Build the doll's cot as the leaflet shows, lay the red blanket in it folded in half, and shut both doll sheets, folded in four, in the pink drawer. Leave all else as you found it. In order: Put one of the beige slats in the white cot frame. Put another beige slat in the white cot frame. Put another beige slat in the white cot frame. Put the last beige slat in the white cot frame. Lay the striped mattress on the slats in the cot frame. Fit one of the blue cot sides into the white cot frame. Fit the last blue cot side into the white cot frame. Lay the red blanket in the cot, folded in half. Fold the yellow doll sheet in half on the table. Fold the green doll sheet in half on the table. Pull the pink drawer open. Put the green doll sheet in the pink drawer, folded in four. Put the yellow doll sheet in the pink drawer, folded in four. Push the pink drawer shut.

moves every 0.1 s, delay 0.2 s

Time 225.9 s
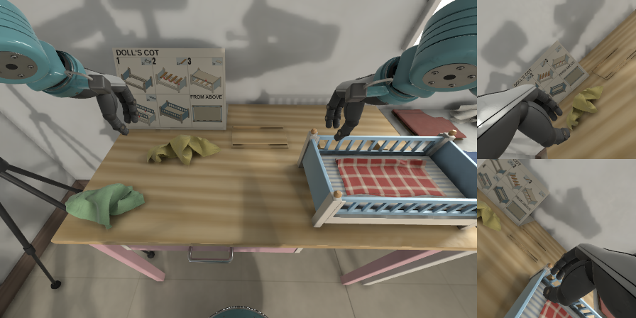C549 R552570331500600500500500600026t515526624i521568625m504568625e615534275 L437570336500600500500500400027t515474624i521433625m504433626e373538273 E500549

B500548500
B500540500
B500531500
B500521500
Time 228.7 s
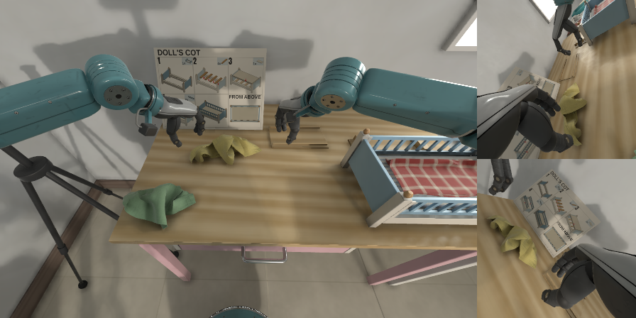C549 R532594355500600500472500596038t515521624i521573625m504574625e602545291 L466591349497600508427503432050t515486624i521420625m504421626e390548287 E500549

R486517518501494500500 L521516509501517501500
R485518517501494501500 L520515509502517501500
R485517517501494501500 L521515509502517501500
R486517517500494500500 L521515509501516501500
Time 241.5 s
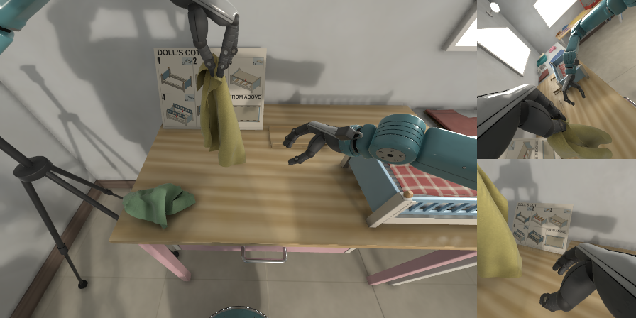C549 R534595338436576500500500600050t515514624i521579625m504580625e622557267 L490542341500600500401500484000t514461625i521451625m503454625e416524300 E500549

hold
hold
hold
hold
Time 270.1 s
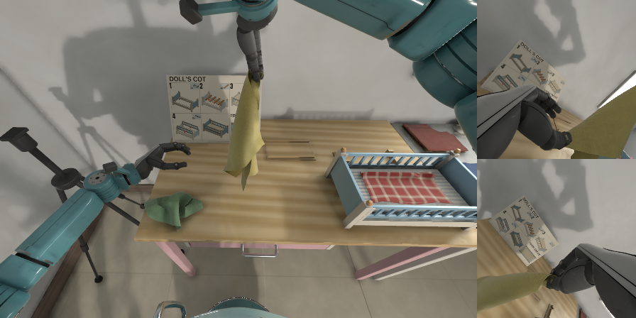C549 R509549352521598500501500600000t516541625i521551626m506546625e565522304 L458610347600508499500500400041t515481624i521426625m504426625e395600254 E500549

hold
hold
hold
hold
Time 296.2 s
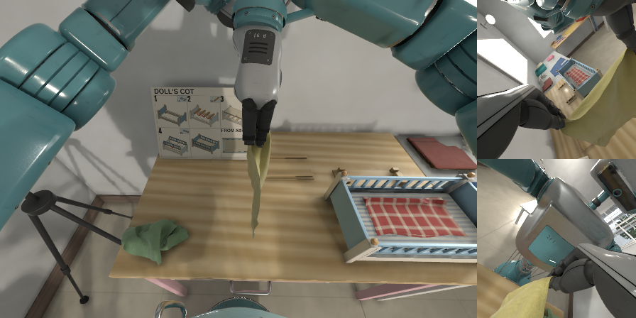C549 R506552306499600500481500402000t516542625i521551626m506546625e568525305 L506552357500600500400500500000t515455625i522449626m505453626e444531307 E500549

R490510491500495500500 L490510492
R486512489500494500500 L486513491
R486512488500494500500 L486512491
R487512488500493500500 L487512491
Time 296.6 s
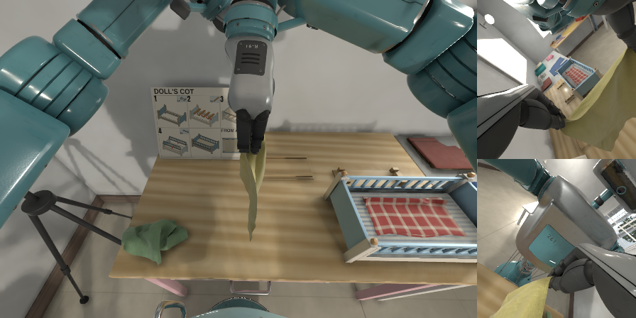C549 R503555303499600500486500401000t516542625i521551626m506546625e567526305 L504555355500600500400500500000t515455625i522449626m505453626e440534308 E500549

R488512489500493500500 L488512490
R488512489500494500500 L487512491
R487512488500494500500 L487512491
R487512488500494500500 L487512491
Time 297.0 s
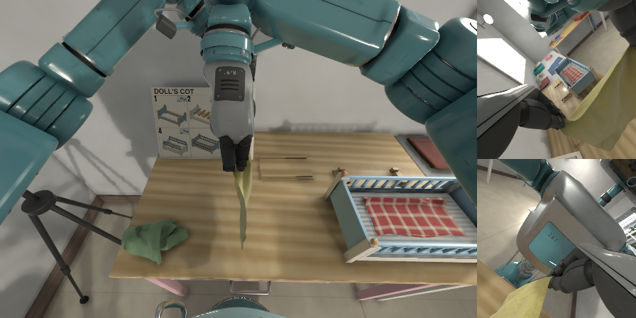C549 R498560299500600500494500400000t516542625i521551626m506546625e561529306 L499560351500600501400500500000t515455625i522449626m505453626e431541308 E500549

R487512489500494500500e486503500 L488512491
R487512489500494500500e487501499 L487512491
R488511489500493500500e486502499 L487512490
R488512488500493500500 L487512490
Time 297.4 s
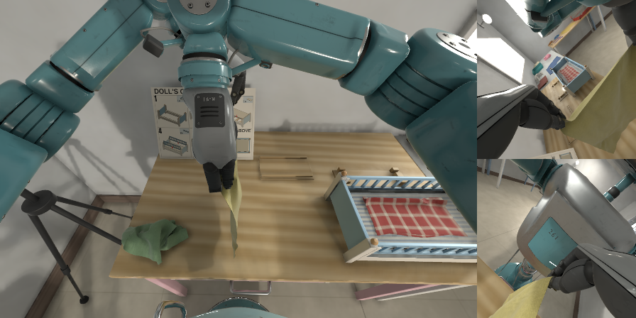C549 R493565294500600500503500400000t516542625i521551626m506546625e555531307 L493565348500600501400500500000t515455625i522449626m505453626e423546306 E500549

R488511489500494500500e486503499 L489512492
R492506494e490499499 L493506496
R497502498e498496499 L498502498
Re499499500
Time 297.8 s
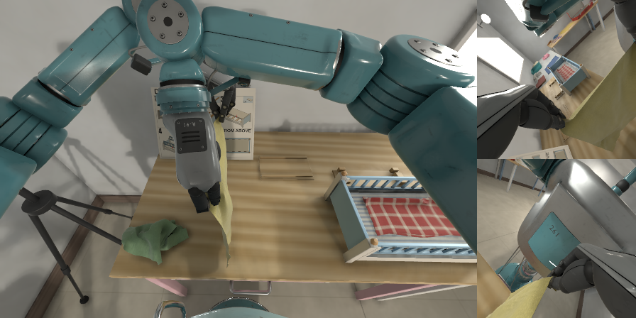C549 R487570289500600500513500401000t516542625i521551626m506546625e549532306 L488570343500600500400500500000t515455625i522449626m505453626e416551304 E500549

R501500500
hold
L499500500
hold
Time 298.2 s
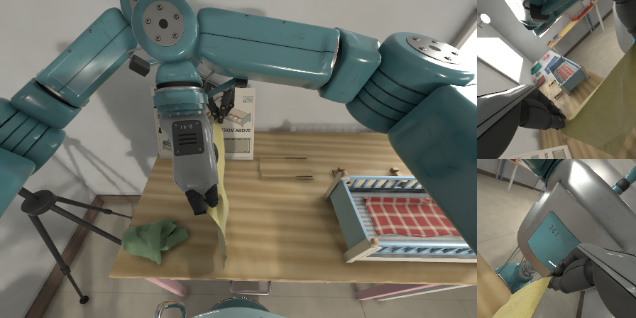C549 R487570289500600500513500401000t516542625i521551626m506546625e549532306 L488570343500600500400500500000t515455625i522449626m505453626e415551304 E500549

L500500500
hold
hold
hold
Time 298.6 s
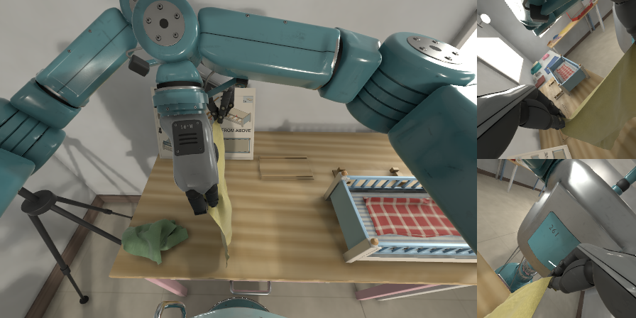C549 R487570289500600500513500401000t516542625i521551626m506546625e549532306 L488570343500600500400500500000t515455625i522449626m505453626e415551304 E500549

hold
hold
hold
hold
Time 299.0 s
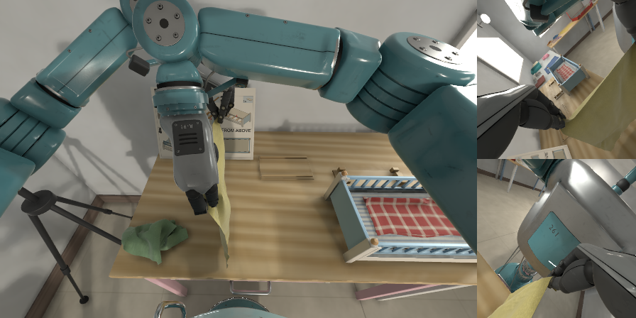C549 R487570289500600500513500401000t516542625i521551626m506546625e549532306 L488570343500600500400500500000t515455625i522449626m505453626e415551304 E500549

hold
hold
hold
hold
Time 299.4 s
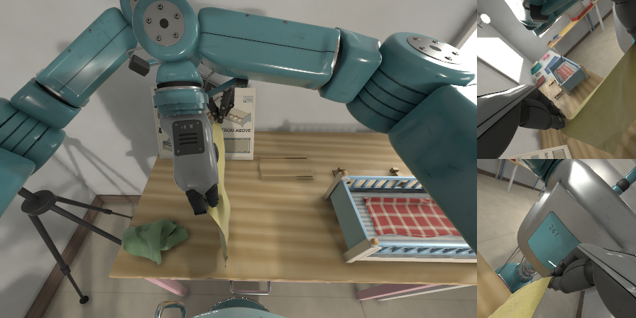C549 R487570289500600500513500401000t516542625i521551626m506546625e549532306 L488570343500600500400500500000t515455625i522449626m505453626e415551304 E500549

hold
hold
hold
hold
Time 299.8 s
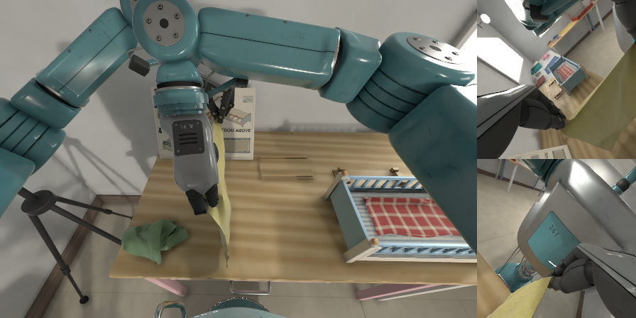C549 R487570289500600500513500401000t516542625i521551626m506546625e549532306 L488570343500600500400500500000t515455625i522449626m505453626e415551304 E500549

hold
hold
hold
hold
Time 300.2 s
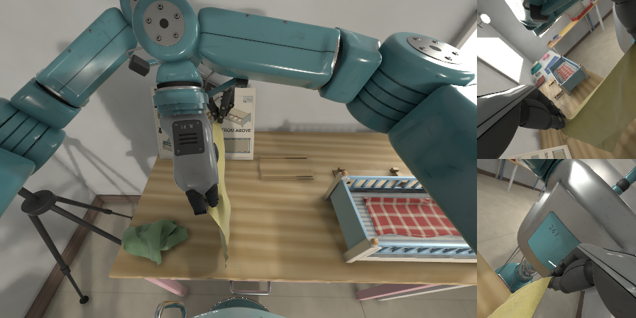C549 R487570289500600500513500401000t516542625i521551626m506546625e549532306 L488570343500600500400500500000t515455625i522449626m505453626e415551304 E500549

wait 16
R503504500 L502504501
R505507500 L505507501
R507509500 L507509502
R507509499 L508509502
R509509500 L509510501
R512510500 L511510500
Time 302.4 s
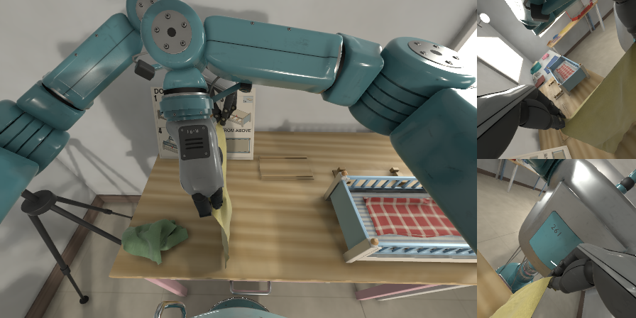C549 R489573289500600500513500401000t516542625i521551626m506546625e551534306 L489572344500600500400500500000t515455625i522449626m505453626e416552304 E500549

R514510500e515502501 L513510500
R515510500 L515510500
R515511500 L516511500
R516513500 L516513500
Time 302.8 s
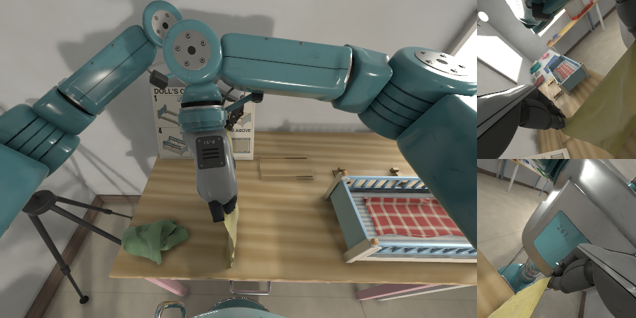C549 R494577289500600500513500401000t516542625i521551626m506546625e556536307 L494577344500600500400500500000t515455625i522449626m505453626e419554305 E500549

R516514500 L516515500
R517516500 L517516501
R517517500 L517517500
R517517500 L517517500
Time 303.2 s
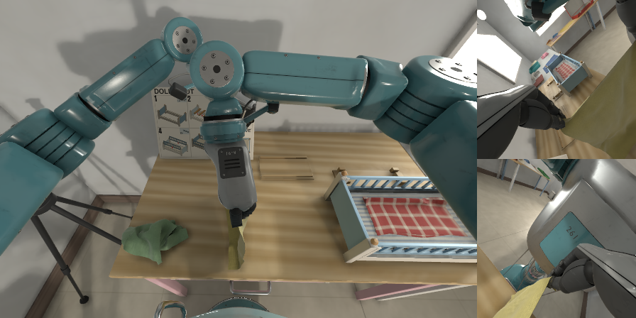C549 R500582289500600500513500401000t516542625i521551626m506546625e563539307 L500582344500600500400500500000t515455625i522449626m505453626e424557305 E500549

R517517500 L517518500e512504501
R518517500 L517517500
R518517499 L518517500
R517517500 L518517500500500500500
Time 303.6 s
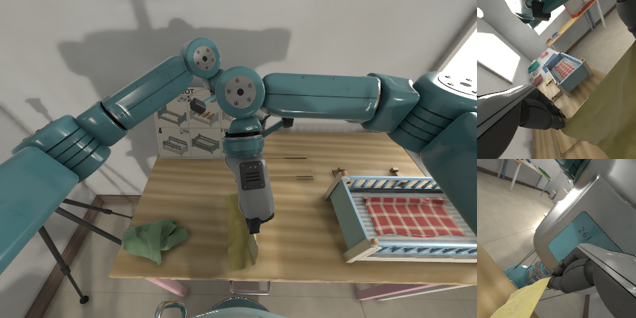C549 R507590289500600500513500401000t516542625i521551626m506546625e570544307 L508590344500600500400500500000t515455625i522449626m505453626e429560305 E500549

R517517500e516507496 L517517500
R517517500e516505496 L517517500
R517517500 L517518500
R517517500 L517517500
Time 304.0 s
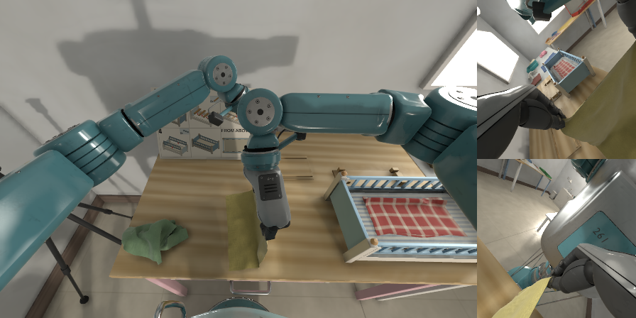C549 R515597289500600500513500401000t516542625i521551626m506546625e577548305 L515597344500600500400500501000t515455625i522449626m505453626e435562305 E500549

R517517500 L517517500
R518517500 L517517500
R518517500 L518517500
R517517500 L518517500e517500498
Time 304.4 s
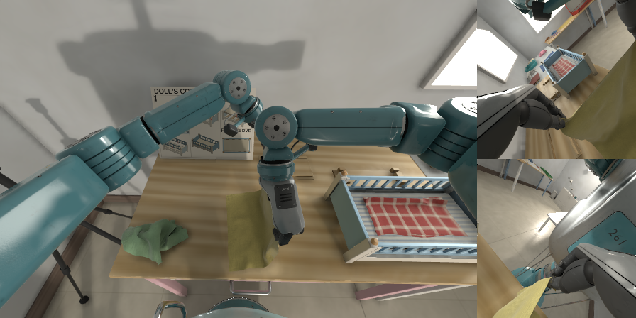C549 R522604289500600500513500401000t516542625i521551626m506546625e584551303 L523604343500600500400500501000t515455625i522449626m505453626e442565305 E500549

R517517499 L517518500e516496499
R517517500 L517517501e516495499
R517517500 L517517501e518496498
R516516500 L516516500e519497497
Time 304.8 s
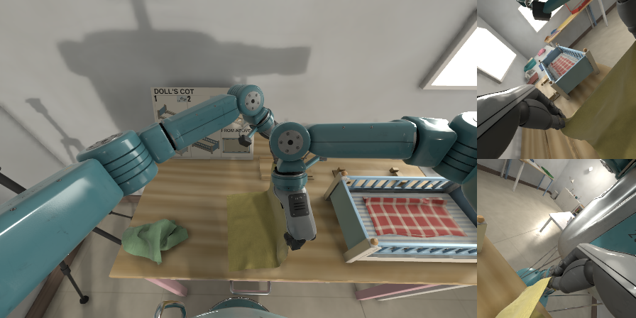C549 R529611289500600500513500401000t516542625i521551626m506546625e590554299 L529611343500600499400500501000t515455625i522449626m505453626e450565304 E500549

R511510500 L510510500e512498498
hold
hold
hold
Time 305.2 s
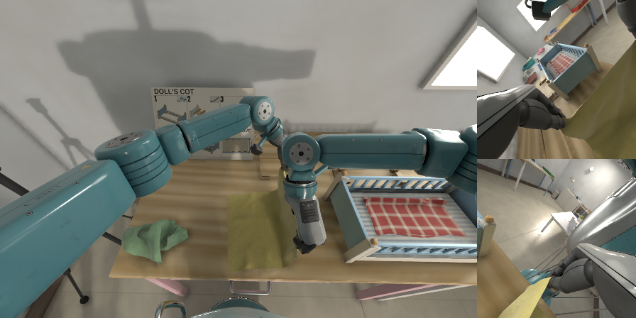C549 R536618289500600500513500401000t516542625i521551626m506546625e595557296 L536618343500600500400500501000t515455625i522449626m505453626e457564303 E500549

hold
hold
L500500500
hold
